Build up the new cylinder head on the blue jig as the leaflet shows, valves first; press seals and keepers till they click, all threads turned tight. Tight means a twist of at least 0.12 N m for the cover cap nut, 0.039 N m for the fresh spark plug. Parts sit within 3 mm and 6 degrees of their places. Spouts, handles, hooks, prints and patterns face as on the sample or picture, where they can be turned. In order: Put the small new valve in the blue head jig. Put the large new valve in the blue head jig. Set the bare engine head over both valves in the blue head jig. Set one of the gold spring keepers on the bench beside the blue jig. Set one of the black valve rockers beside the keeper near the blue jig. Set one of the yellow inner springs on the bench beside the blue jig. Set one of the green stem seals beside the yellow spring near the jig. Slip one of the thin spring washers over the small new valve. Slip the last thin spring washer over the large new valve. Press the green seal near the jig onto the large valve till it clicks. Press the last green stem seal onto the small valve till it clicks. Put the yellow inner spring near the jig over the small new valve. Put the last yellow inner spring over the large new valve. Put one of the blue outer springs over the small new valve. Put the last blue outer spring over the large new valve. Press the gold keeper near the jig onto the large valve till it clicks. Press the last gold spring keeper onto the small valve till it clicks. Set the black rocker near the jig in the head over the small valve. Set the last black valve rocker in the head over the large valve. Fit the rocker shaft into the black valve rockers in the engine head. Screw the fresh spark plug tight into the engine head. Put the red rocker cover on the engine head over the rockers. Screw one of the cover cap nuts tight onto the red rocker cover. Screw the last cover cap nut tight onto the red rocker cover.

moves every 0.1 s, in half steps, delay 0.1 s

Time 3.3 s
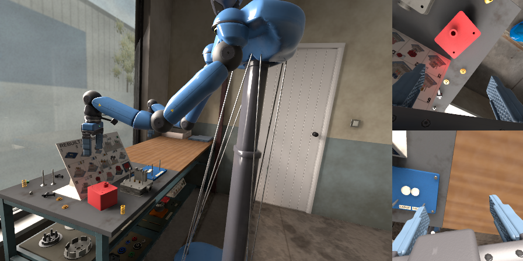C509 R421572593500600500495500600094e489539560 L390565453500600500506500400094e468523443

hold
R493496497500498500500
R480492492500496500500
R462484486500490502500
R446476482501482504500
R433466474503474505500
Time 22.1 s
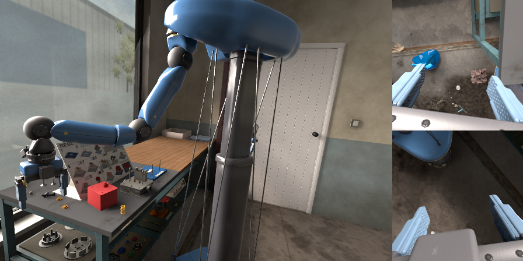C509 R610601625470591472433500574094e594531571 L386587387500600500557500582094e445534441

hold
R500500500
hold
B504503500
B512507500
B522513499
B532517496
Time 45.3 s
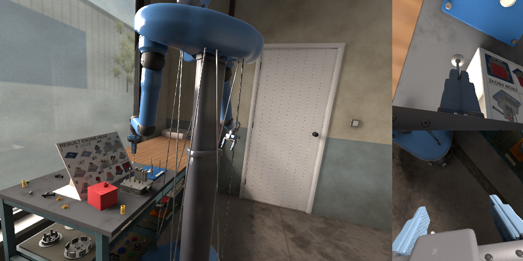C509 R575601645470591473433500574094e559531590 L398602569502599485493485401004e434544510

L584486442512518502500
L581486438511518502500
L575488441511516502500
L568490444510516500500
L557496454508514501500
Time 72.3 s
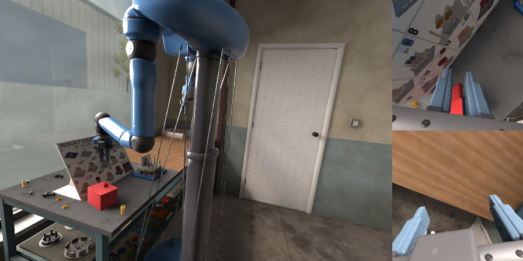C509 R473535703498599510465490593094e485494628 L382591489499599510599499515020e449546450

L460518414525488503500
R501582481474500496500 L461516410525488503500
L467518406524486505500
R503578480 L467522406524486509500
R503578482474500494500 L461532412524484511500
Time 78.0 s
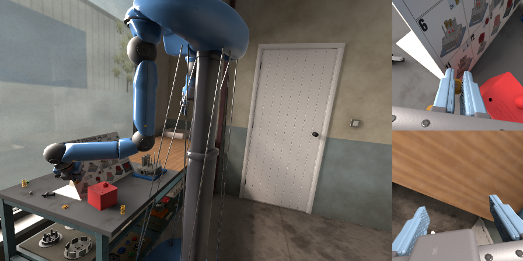C509 R474537703498600507465493593094e486494629 L370601459493575566598494517014e448546455

L546522603500528496500
R502584477 L550528600500528496500
L554530595500530494500
R502584477472500496500 L559530591500528496500
L565532587500528496500
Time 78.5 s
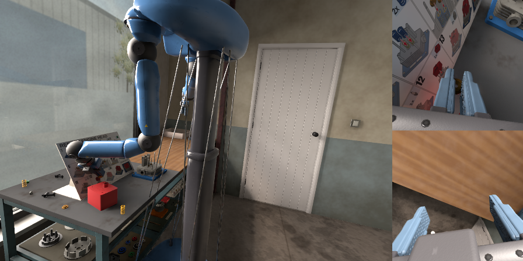C509 R474538703498600507465493594094e486494629 L384606485515575565599490489014e454546454

L574532580501526498500
L579532573504524500500
L588530561506522502500
L592528550507520505500
L591526541509516505500
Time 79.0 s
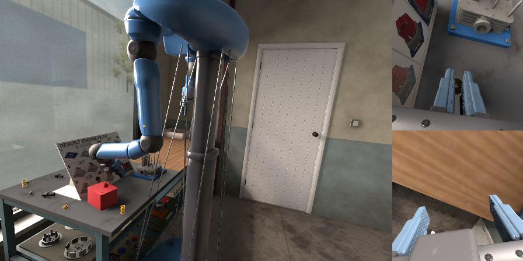C509 R473538703498600507465493594094e485494630 L406614505530574561594490466014e459545448

L587524535510514506500
L574524526508512507500
L557526519506508507500
L537524514
R502586477 L520522510502502501500
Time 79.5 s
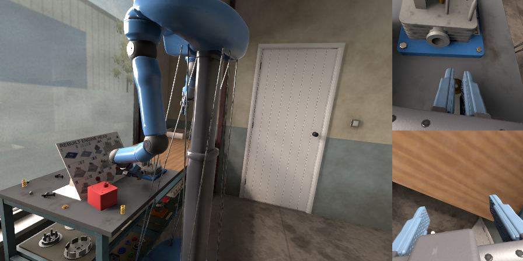C509 R474537703498600507465493594094e486494630 L428619512533571562589499455014e465542438

L507514505
L500508504
hold
hold
L499512504
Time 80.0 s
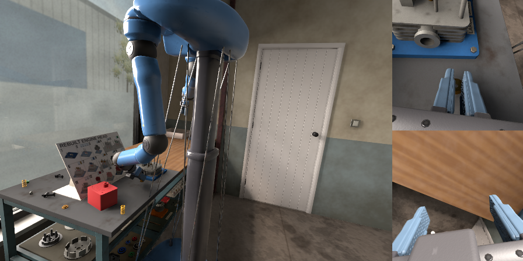C509 R474538703498600507465493594094e486494629 L430621513533570563589500454014e464542437

L500520504
L500522504499502502500
L499522504497502501510
L499514504
hold
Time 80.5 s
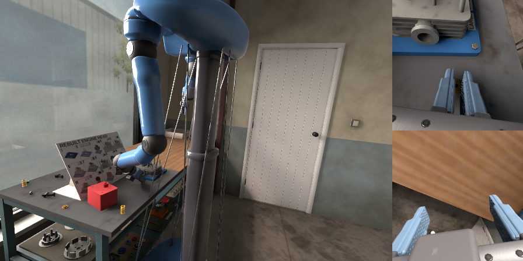C509 R474538703498600507465493594094e486494629 L431625513533571563588500453014e463543438

hold
R502586477 L499506504500500500500
hold
hold
hold
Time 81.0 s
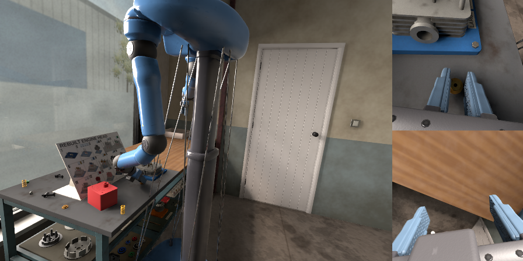C509 R474538703498600507465493594094e486494629 L431625512533570563588500453024e463543438

hold
R504584478472500496500
hold
hold
L500488506
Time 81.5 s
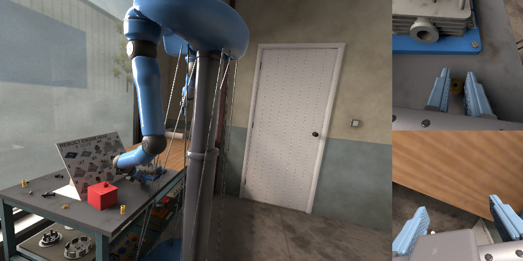C509 R474538703498600507465493594094e486494630 L431625512533570563588500453024e463543438

L498470506
R502586477 L499456504
L500452504
L500460506
L498474506
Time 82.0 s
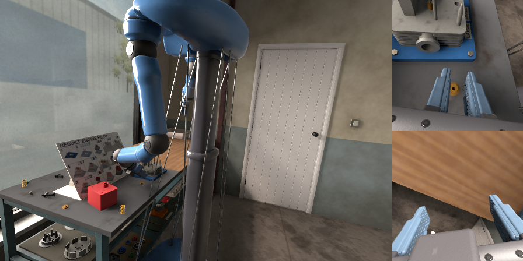C509 R473538703498600506465493594094e485494629 L431616512533571563588500453024e466541435

L499490504
hold
hold
hold
hold
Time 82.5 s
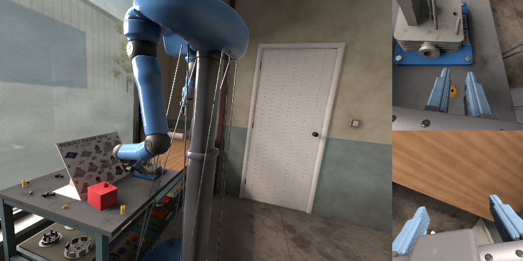C509 R474538703498600506465493594094e486494630 L431612513533570563588500453024e467541434

hold
R503588475 B496500502
B490499502
R504588478 B484499503
hold
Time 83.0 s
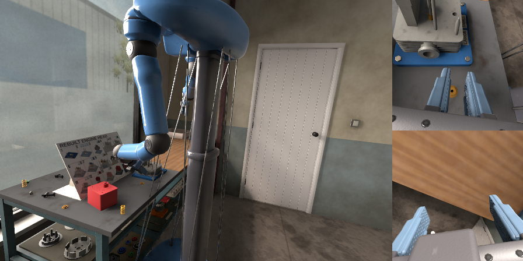C509 R476538703499600506466494594094e487494629 L431612513534570563588500452024e467541435

R505586480471500498500
hold
R495574473
hold
R504580478474500495500
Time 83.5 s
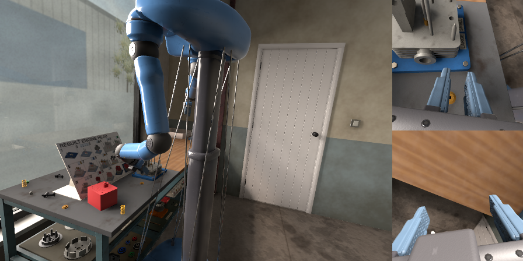C509 R480539704498600505468494594094e490493630 L433612515535571562587500451024e467541436

hold
hold
R506584479
R500582481
B500500500
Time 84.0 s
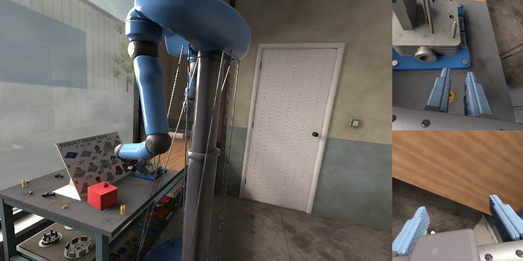C509 R480538703499600506467494594094e490493630 L433612514534570562587500451024e467541435

R501580479 B493501507
L499504504 B485500514
R510582472 B481497519
R509580480475500498500 B482497521
R498572495
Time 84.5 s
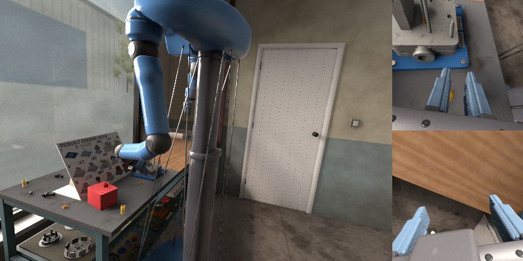C509 R483539702499600505468495595094e492494630 L434611514535570562587500450024e468541436

R488566498480500497500
hold
R505560472
hold
hold
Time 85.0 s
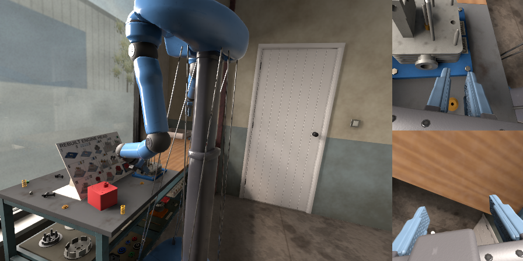C509 R483539706499600506469494595094e493494632 L433612518536570561587500450024e468541438

hold
R495586496
hold
R495572484 L496504505498500499540 B500500501
L493498496498500499540
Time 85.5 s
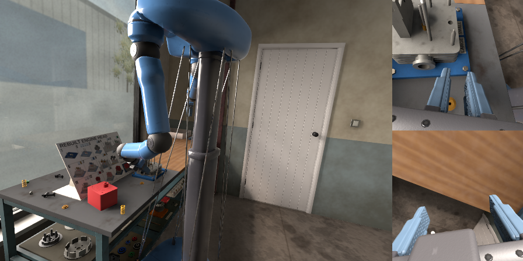C509 R484539707499600506469494595094e493494632 L434612518535571561587500450024e468541438

L481492494496500499540
L462490487492498497540
L442490478489498496526
L419494477483496494500
L404498472481496494500
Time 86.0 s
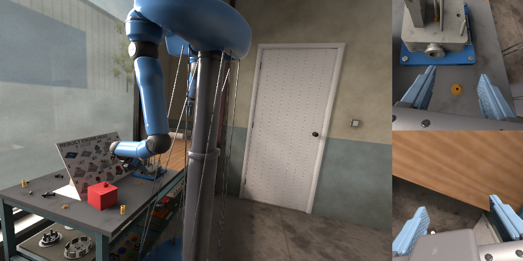C509 R485537703498600507469493595094e493494631 L426609512536572559587496451068e466542442

L401498461483494494500
L408496448486490497500
R506572475 L417490434489488501500
L426486426491486503500
L431486424492484504500
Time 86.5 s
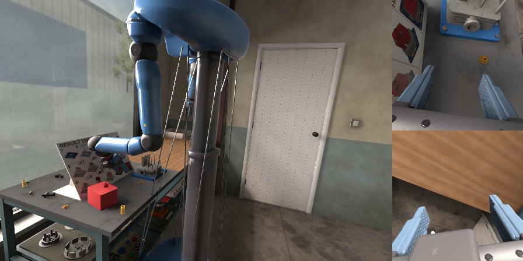C509 R484538706499600506469494595094e493494632 L401606501535578552590487459068e456545455

L435484423494482504500
L440484421496480507500
L446484416497480508500
L452484412497480508500
L452484410497480508500
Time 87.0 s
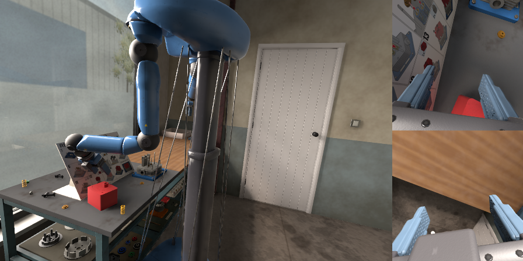C509 R484538706499600506469494595094e493494632 L385601477522581554596491476068e452546458

L448490411499480508500
L440496414500478506500
L427508429498478506500
L415522444498480506500
L406532466499480504500
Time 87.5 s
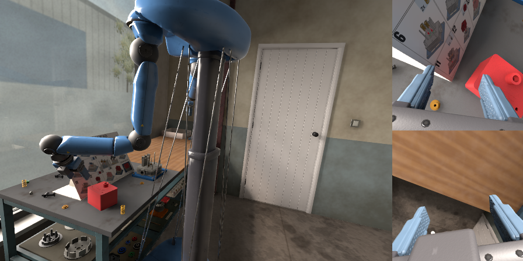C509 R484538705498600506469493595094e493494632 L370599454505582558600497495068e441546456

L402538490499480502500
L402540515501480503500
L406538536501480504500
L414536549499480502500
L426532555499480502500
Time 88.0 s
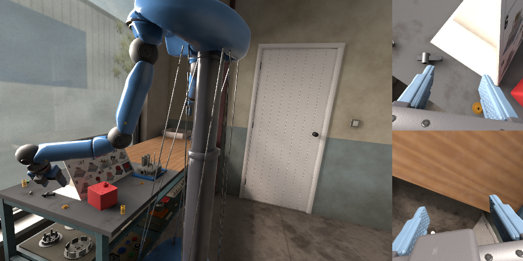C509 R484538705498600507469493595094e493494632 L344608452492581558599499514068e422543450

L442532552501484503500
L458532543502488501500
L473528529500492500500
L488524517500496500500
R503578480 L497516509
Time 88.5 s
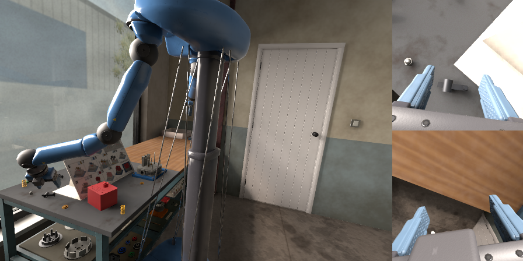C509 R484538706499600506469493595094e493494632 L330617462485580558597499526068e412539451

hold
hold
hold
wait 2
L499502502
hold
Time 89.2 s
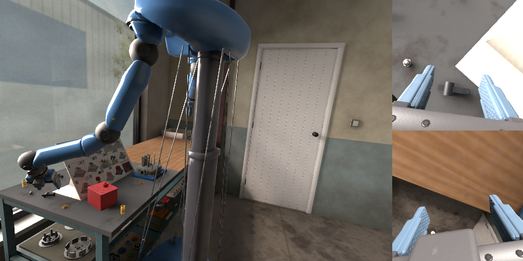C509 R484538705498600506469494595094e493494632 L330619463484580558596500527068e411539451

L499500502
L499500502
hold
hold
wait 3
L502512501499498502500
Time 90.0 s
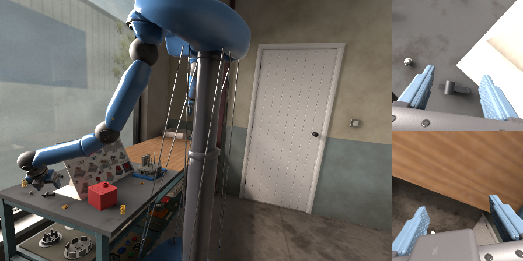C509 R484538705499600506469494595094e493494632 L329618463484580558596500527068e411539451

L503524497
L504528499
L502524501
L501520503
L501514504
